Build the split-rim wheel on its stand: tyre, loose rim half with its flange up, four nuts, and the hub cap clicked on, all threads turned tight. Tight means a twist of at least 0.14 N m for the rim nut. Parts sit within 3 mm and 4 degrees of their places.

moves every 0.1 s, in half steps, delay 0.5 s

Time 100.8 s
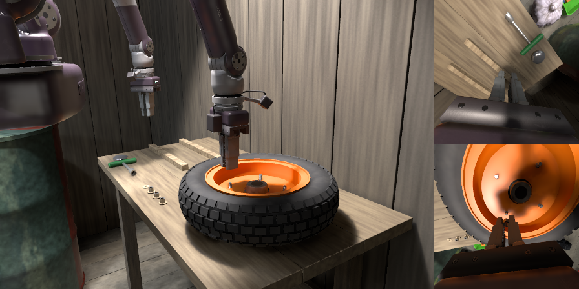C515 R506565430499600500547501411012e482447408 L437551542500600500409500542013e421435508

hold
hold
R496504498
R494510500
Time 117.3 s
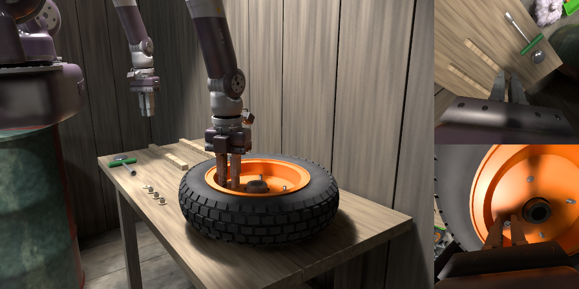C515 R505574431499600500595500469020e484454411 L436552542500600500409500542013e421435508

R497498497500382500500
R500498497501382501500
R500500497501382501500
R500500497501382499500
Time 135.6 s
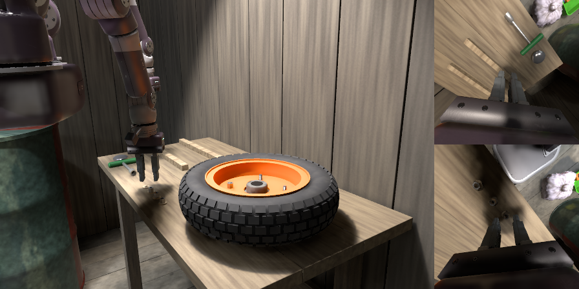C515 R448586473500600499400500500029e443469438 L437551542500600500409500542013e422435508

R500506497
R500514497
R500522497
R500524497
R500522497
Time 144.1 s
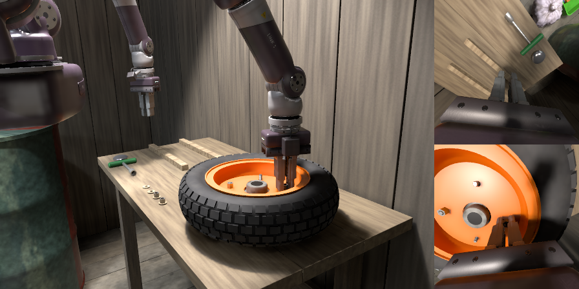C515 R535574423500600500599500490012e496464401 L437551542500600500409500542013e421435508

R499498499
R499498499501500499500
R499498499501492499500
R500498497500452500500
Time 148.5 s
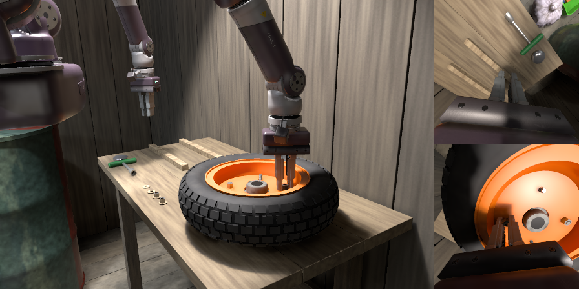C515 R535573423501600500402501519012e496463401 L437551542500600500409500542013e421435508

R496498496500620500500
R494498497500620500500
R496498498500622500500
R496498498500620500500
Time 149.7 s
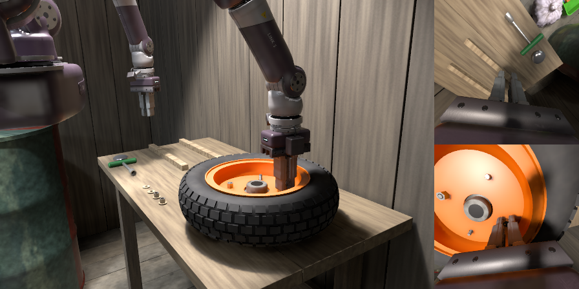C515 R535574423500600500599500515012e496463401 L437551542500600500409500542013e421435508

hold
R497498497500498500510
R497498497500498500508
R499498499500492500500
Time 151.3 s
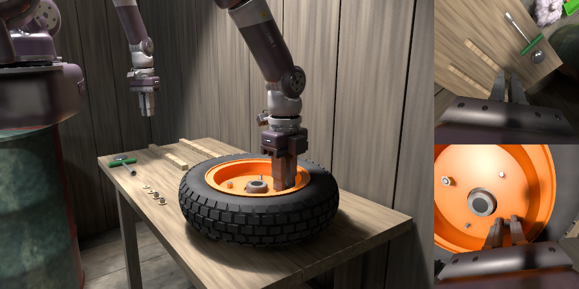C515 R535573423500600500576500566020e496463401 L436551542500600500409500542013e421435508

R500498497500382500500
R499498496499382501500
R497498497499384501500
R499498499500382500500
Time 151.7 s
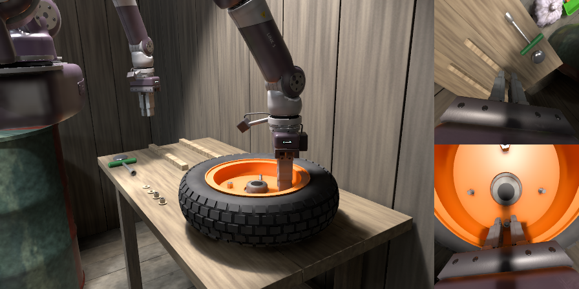C515 R535574423501600499498501600020e496463401 L437551542500600500409500542013e421435508

R499498499500382500500
R500498497499382501500
R500498497499384501500
R499498499501384501500
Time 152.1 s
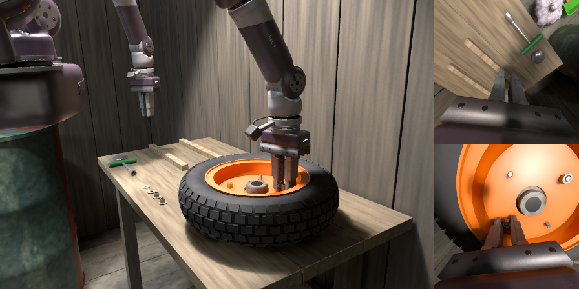C515 R535574423500600500416500554020e497463401 L437551542500600500409500542013e421435508

R499498499501382501500
R500498497500382500500
R499498496500384500500
R497498497500390500487
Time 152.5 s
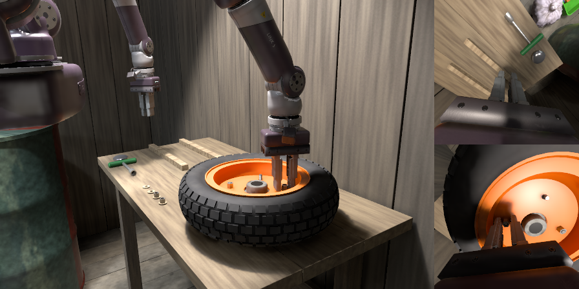C515 R535574423500600499405500470020e497463401 L437551542500600500409500542013e421435508

R499500499500430500500
R497500497500474500500
hold
R497500497500510500495
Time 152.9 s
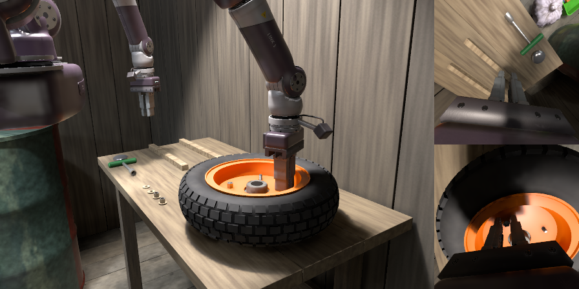C515 R535574423500600500461500408020e497463401 L437551542500600500409500542013e421435508

R497500497500550500500
R497500497500594500500
R497500497500614500500
R497500497500618500500
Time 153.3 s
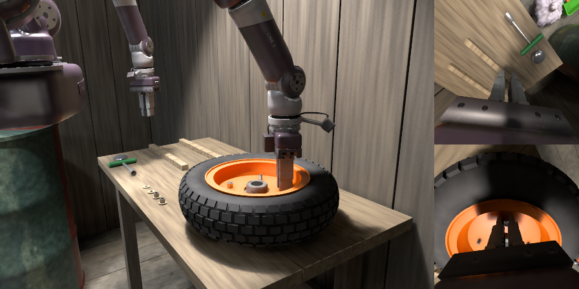C515 R535573423501600500503500400012e497463401 L436551542500600500409500542013e421435508

R497500497501620499500
R497500497501618499500
R497500497500618500500
R497500497500620500500
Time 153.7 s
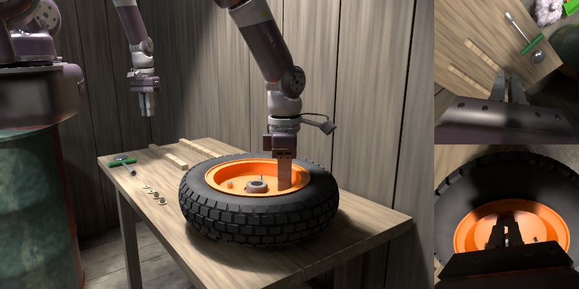C515 R535573423501600500457500410012e497463401 L437552542500600500409500542013e421435508

R496500496500620500500
R496500496500618500500
R496500496501620499500
R496500496501620499500
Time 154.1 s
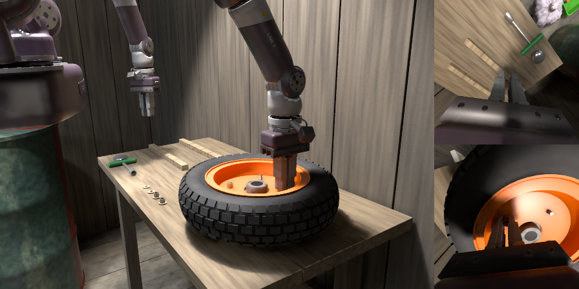C515 R535574423501600500403501475012e497463401 L437551542500600500409500542013e421435508

R496500496500618500500
R496500496500618500500
R496500496500620500500
R494500497501620499500
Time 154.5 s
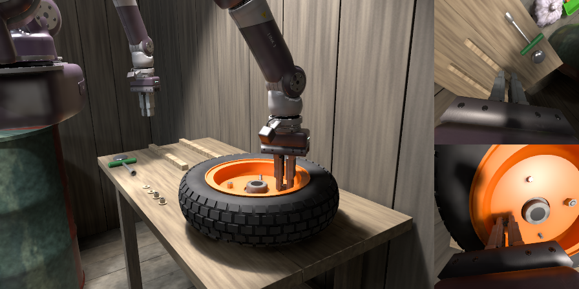C515 R535574423500600500413501550012e497463401 L437552542500600500409500542013e421435508

R494500497501618499500
R496500498501620499500
R496500498501620501500
R496500498501620499500
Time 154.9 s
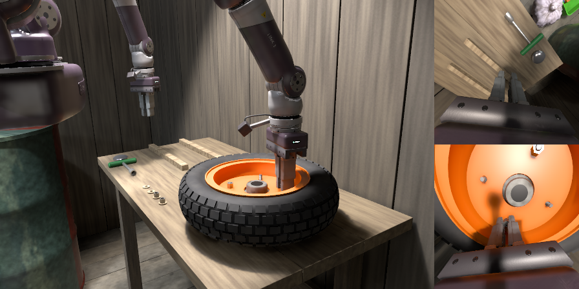C515 R536574423501600499495501600012e497464401 L437551542500600500409500542013e421435508

R496500498501620499500
R496500498501618499500
R496500498501620499500
R497500497501612499500
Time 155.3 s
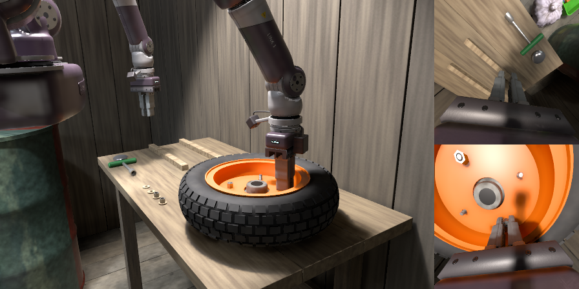C515 R535574423501600499566500575012e496463401 L437551542500600500409500542013e421435508

R497500497501578499500
R497500497500540500510
R497500497500514500508
hold
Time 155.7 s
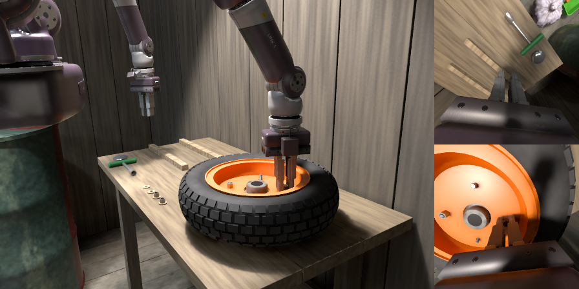C515 R535574423500600499599500485012e496464401 L437551542500600500409500542013e421435508

hold
R500498500500492500500
R499498499500452500500
R499498499500408500500
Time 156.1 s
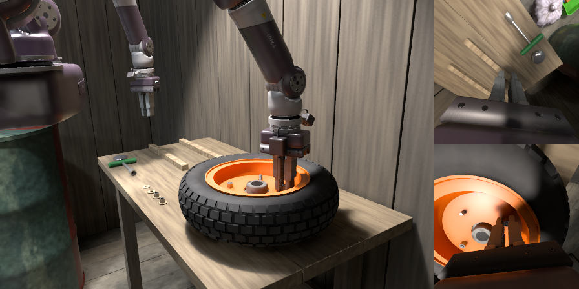C515 R535574423500600499581500441023e496464401 L436551542500600500409500542013e421435508

R500498497500386500500
R500498497501382501500
R500498497500382503500
R499498499499384501500
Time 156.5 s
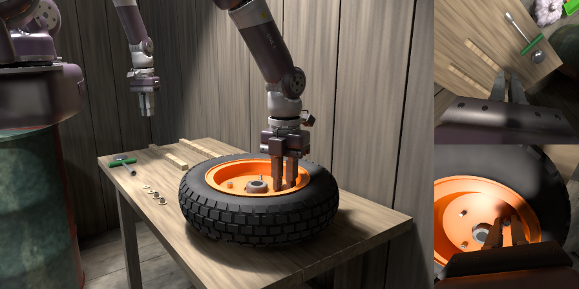C515 R535574423500600499581500442020e496464401 L437551542500600500409500542013e421435508

R499498499500382500500
R499498499501382501500
R497498497501382501500
R499498496500382500500
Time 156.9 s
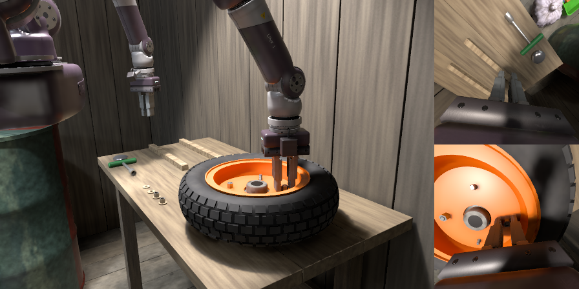C515 R535574423500600500597500525020e497464401 L436551542500600500409500542013e421435508

R500498497499384501500
R499498499499382501500
R499498499500382500500
R499498499500382500500
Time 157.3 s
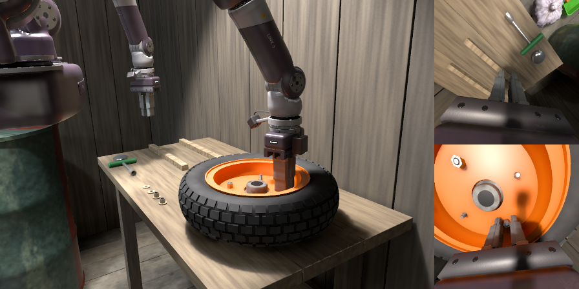C515 R535574423500600500543500590020e497464401 L437551542500600500409500542013e421435508

R499498496499382501500
R499498496499382501500
R500500497500382500500
R499500499501384501500
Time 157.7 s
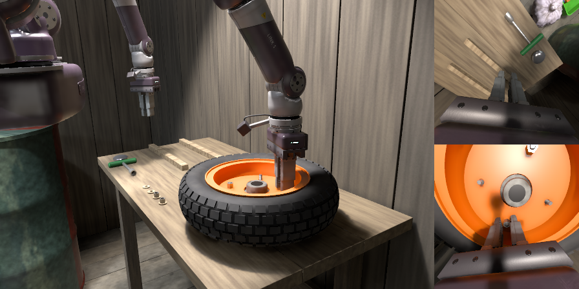C515 R535574423500600500469500595020e497464401 L437551542500600500409500542013e421435508

R499498499499384501500
R499498499500382500500
R499498499500382500500
R500498497500382500500
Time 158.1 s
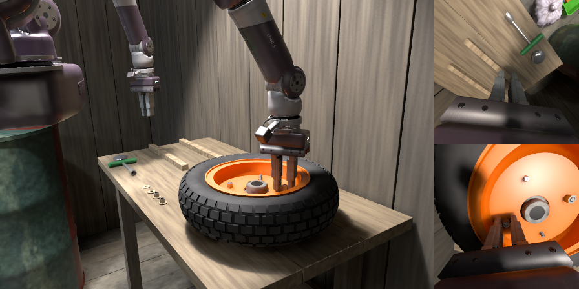C515 R535574423500600500404501527020e497464401 L437551542500600500409500542013e421435508

R500498497500382500500
R497498497499392501500
R497498497499432501500
R499498499500474500500
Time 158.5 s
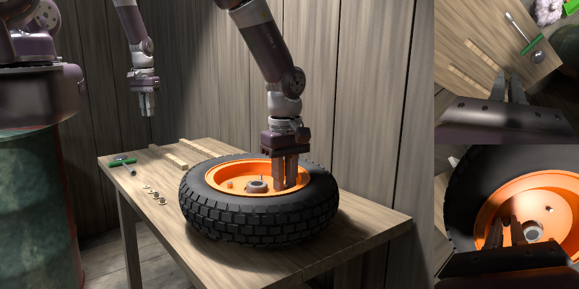C515 R535574423500600500412500453020e497464401 L437551542500600500409500542013e421435508

hold
hold
R500498497500500500487
hold
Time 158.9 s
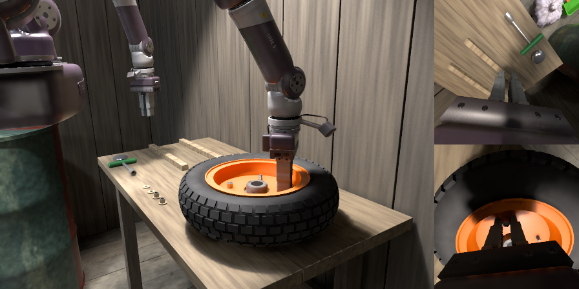C515 R535574423500600499483499401020e497464401 L437551542500600500409500542013e421435508

hold
hold
R497500497500508500500
R497500497501550499495
R497500497501594499500
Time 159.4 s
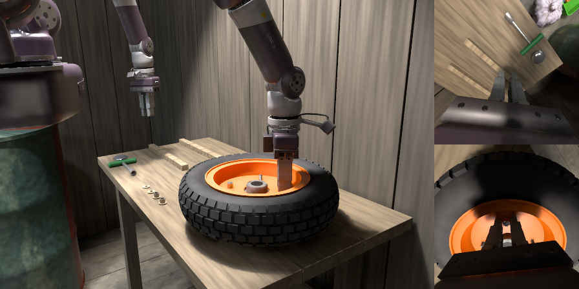C515 R535574423500600499489499401012e497464401 L437551542500600500409500542013e421435508

R497500497500614500500
R497500497500618500500
R497500497501618499500
R497500497501620499500
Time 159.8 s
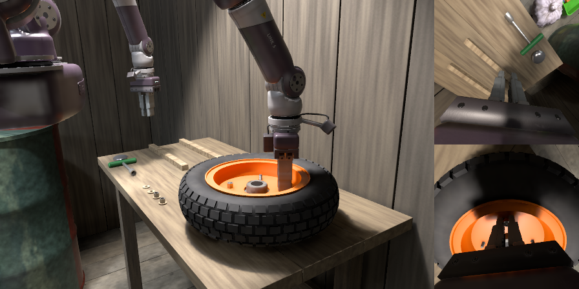C515 R535574423501600499482499402012e497463401 L437551542500600500409500542013e421435508

R497500497500620500500
R497500497500620500500
R496500496501620499500
R496500496501618499500
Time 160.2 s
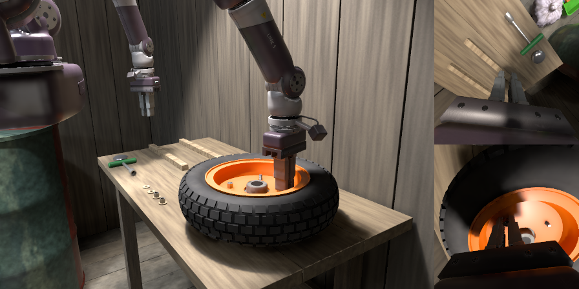C515 R535574423501600499421500438012e497464401 L437552542500600500409500542013e421435508

R496500496500618500500
R496500496500620500500
R496500496501618499500
R496500496501620499500
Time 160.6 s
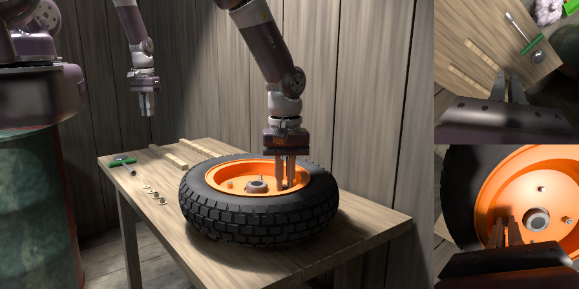C515 R535574423501600499405501533012e496464401 L437551542500600500409500542013e421435508

R496500496500620500500
R494500497500620500500
R496500498501618499500
R496500498501618499500
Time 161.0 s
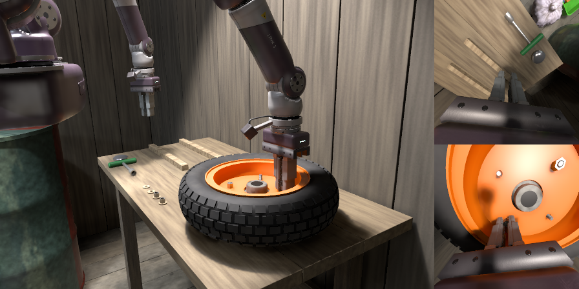C515 R535574423501600499455501589012e497464401 L437552542500600500409500542013e421435508

R496500498501618499500
R496500498501620499500
R496500498501620499500
R496500498501614499500
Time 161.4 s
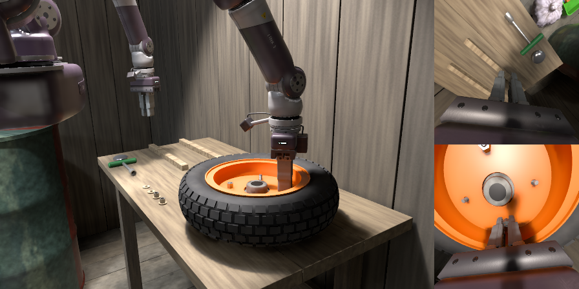C515 R535574423501600499550500586012e496464401 L437551542500600500409500542013e421435508

R497500497501578499500
R497500497500540500510
R497498497500514500508
R499498499
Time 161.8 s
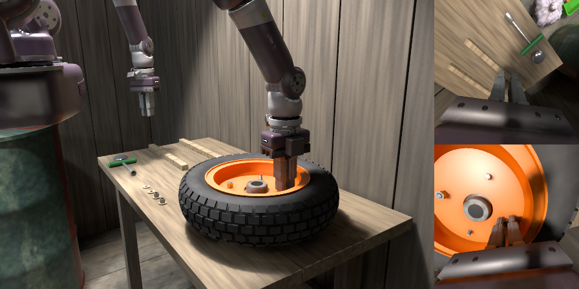C515 R535574423501600499599499516012e496464401 L437551542500600500409500542013e421435508

hold
R499500499500492500500
R499498499501454501500
R499498499501412501500
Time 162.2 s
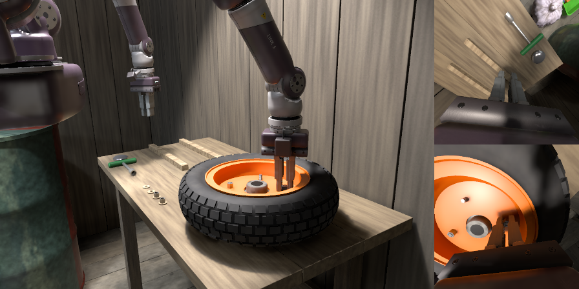C515 R535574423500600499595500468022e496464401 L436551542500600500409500542013e421435508

R500498497500390500500
R500498497500388500500
R499498499500386500500
R499498499499386501500
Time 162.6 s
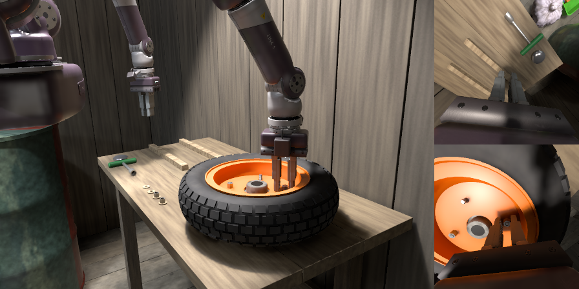C515 R535574423500600499596500474020e496464401 L437551542500600500409500542013e421435508

R497498497499386501500
R499498496500388503500
R500498497501388501500
R500500497501388501500
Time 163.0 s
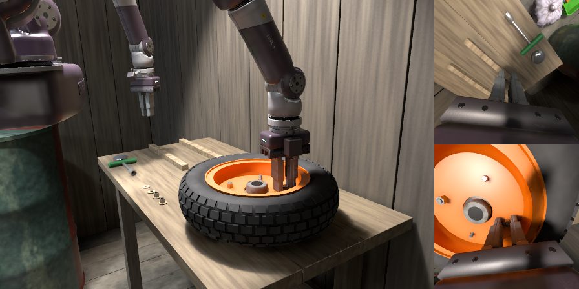C515 R535574423501600500587500550020e496464401 L437551542500600500409500542013e421435508

R499498499500388500500
R499498499500388500500
R499498499499388501500
R499498496499386501500
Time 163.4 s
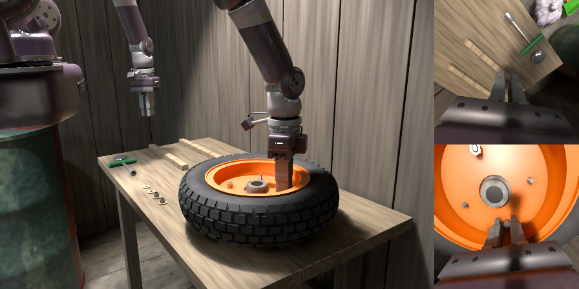C515 R535574423500600499520500598020e497464401 L437551542500600500409500542013e421435508

R500498497500386500500
R499498499500386500500
R499498499500386500500
R499498499500388500500
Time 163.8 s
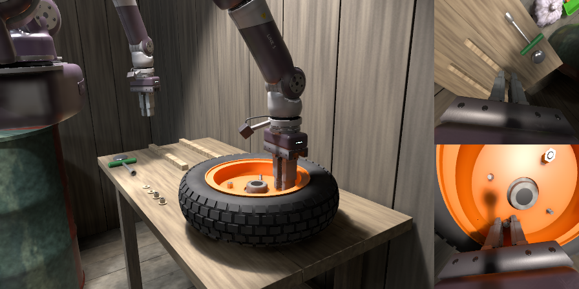C515 R535574423500600500442500581020e497464401 L437551542500600500409500542013e421435508

R500498497499388501500
R500498497499394501487
R499498499500434500500
R497500497500476500500
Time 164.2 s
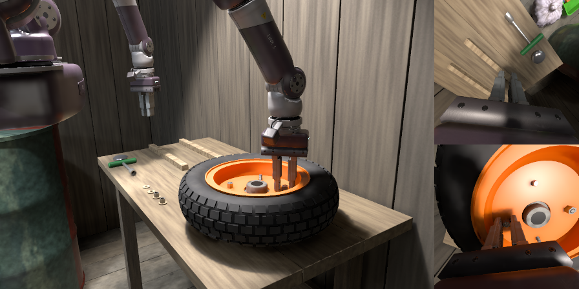C515 R535574423500600500402500520020e497464401 L437551542500600500409500542013e421435508

hold
R497500497500508500495
R497500497501548499500
R497500497501592499500
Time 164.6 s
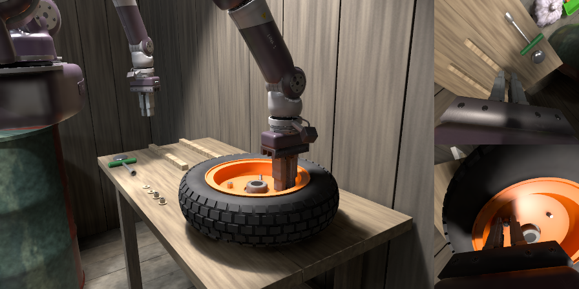C515 R535574423500600499418500442013e497464401 L437551542500600500409500542013e421435508

R497500497500612500500
R497500497500616500500
R497500497501616499500
R497500497501616499500
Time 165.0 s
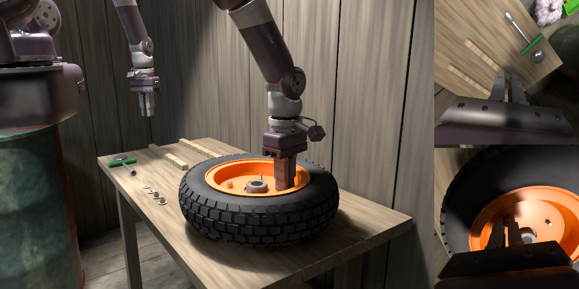C515 R535574423501600499421500439012e497464401 L437551542500600500409500542013e421435508

R497500497501616499500
R497500497501616499500
R497500497501614499500
R497500497501614499500
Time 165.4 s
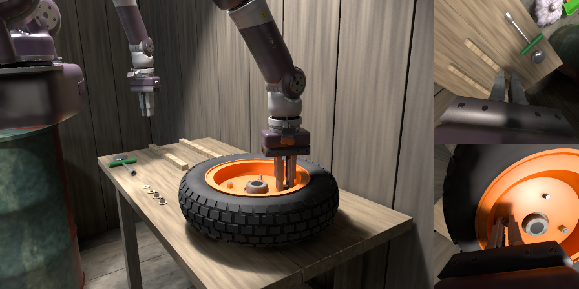C515 R535574423501600499400501505012e497464401 L437552542500600500409500542013e421435508

R497500497501618499500
R497500497500616500500
R497500497500616500500
R497500497501616499500
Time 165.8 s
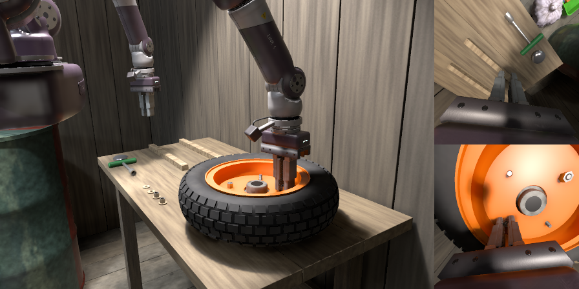C515 R535574423501600500447501585012e496464401 L437551542500600500409500542013e421435508

R497500497501616499500
R497500497501616499500
R497500497501616499500
R497500497501616499500
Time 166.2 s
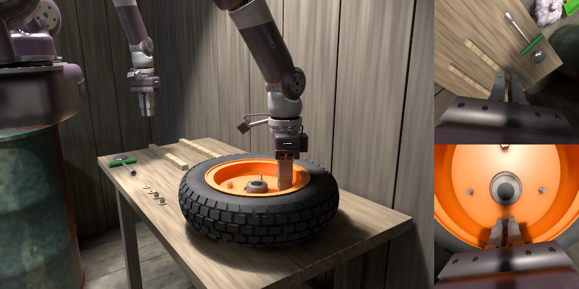C515 R535574423500600499530500595012e497464401 L437551542500600500409500542013e421435508

R497500497500614500500
R497500497500608500500
R497500497500576500500
R497498497501542499500
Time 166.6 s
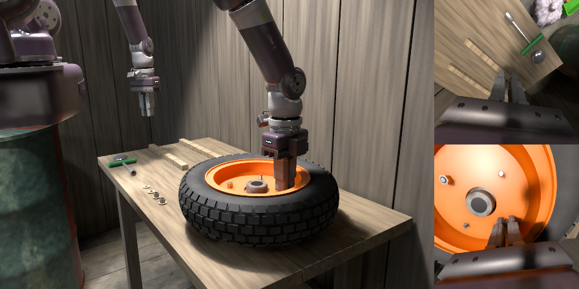C515 R535574423500600500587500549012e497464401 L437552542500600500409500542013e421435508

hold
hold
hold
R497498497500502500510
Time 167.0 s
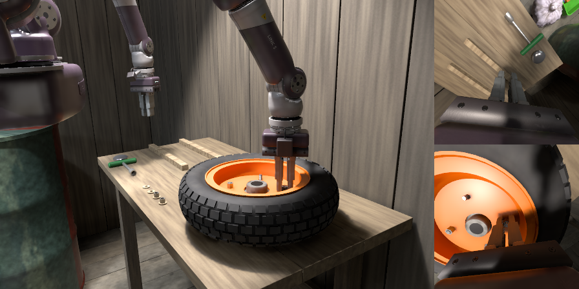C515 R535574423500600500593500462013e497464401 L437551542500600500409500542013e421435508

hold
R499498499
hold
hold
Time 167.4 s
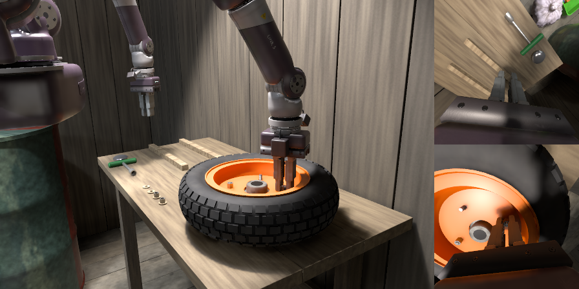C515 R535574423501600500588500452013e496464401 L437551542500600500409500542013e421435508

hold
R500492497500498500500
R500482497500492500500
R499466499500476500500
R499446499500454500500
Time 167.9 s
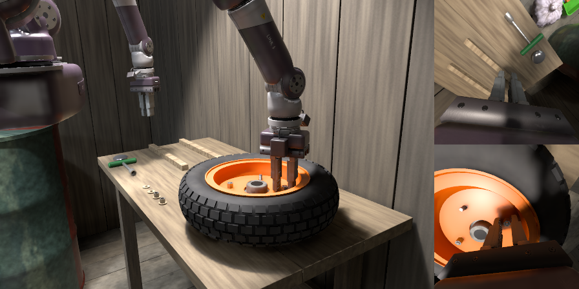C515 R535574423500600500588500452023e496464401 L437551542500600500409500542013e421435508

R490436504500430500500
R471438513500408500500
R445454526499396501503
R420472540500390503500
R403488550500388503500
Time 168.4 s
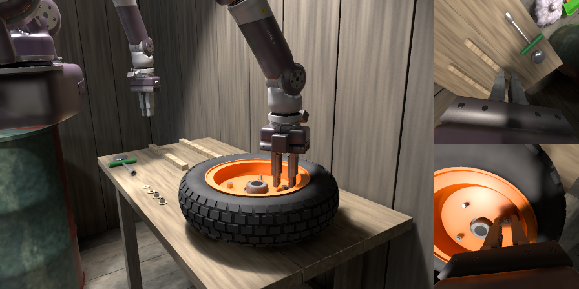C515 R535569423501600500593499463023e495458400 L437551542500600500409500542013e421435508

R393496554501388501500
R388498555501390501503
R387498557500390503500
R387500557500390503500
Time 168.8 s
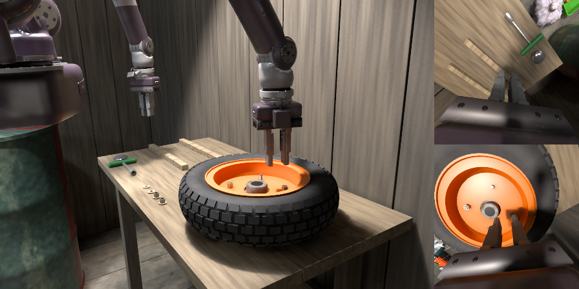C515 R527558427501600500595499531026e488447403 L437551542500600500409500542013e421435508

R387500557501388501500
R388506555501390501500
R391516553501390501500
R399534549500390503500
